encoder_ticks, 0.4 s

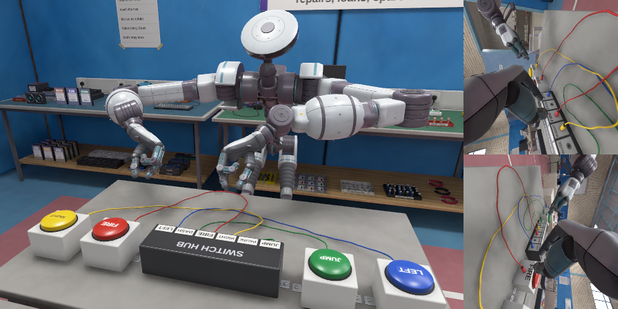R joints 106 74 -69 112 100 -32 -78, 792 -302 146, 78 4 -62, 0 100 7, 10, tips 22 37 153, 23 80 155, 9 55 93. L joints 128 44 -95 117 47 -38 -13, 792 -7 145, 78 0 -62, 0 100 0, 10, tips 21 -36 153, 23 -79 155, 8 -55 93. Torso joints 287. Camera 1619 204 567, -90 -23 -36, -25 97 0
3249,2887,1266,3317,3190,1684,1164,10,22,37,153,23,80,155,9,55,93,3506,2549,971,3377,2583,1617,1902,10,21,-36,153,23,-79,155,8,-55,93,287

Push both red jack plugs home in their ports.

3249,2887,1266,3317,3190,1684,1164,10,22,36,153,23,80,155,9,55,93,3508,2549,971,3377,2585,1616,1901,11,21,-36,153,23,-79,155,8,-54,93,287
